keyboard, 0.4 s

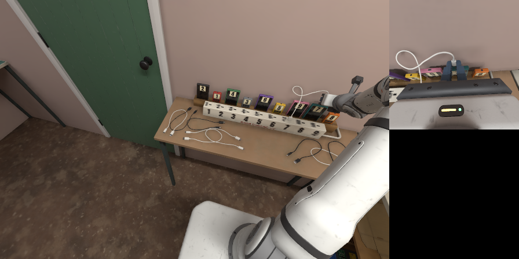R 608 508 581, 22 58 79, 96 0 -28, 11. Base. Camera 705, 0 78 62, 100 0 0

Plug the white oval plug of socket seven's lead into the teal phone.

> d6 f6 x5
